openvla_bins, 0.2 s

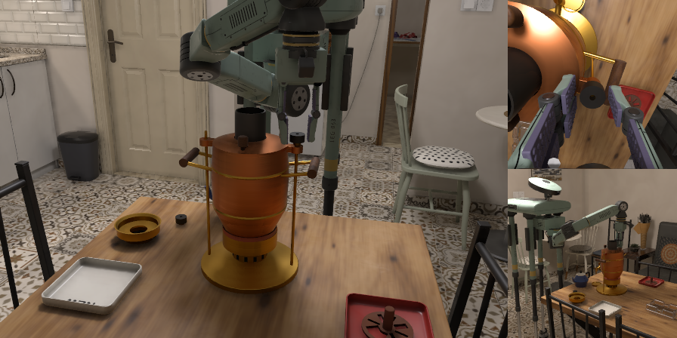R 80 -69 824, 0 93 36, 100 -1 3, 37. Base. Camera 522, 1 -94 -35

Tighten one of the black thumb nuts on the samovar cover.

128 128 128 127 43 96 79 128 128 128
